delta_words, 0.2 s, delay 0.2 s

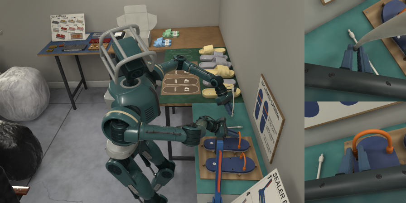R 386 1023 1006, 90 43 -9, -11 1 -99, 13. L 395 993 1167, 37 81 -46, -78 -1 -63, 11. Base. Camera 1088, -5 60 80, 100 9 0

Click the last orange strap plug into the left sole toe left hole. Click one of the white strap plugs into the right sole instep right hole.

R left 2 down 11 away 2 tipaway 0 close 13 L right 0 close 11 B500500500
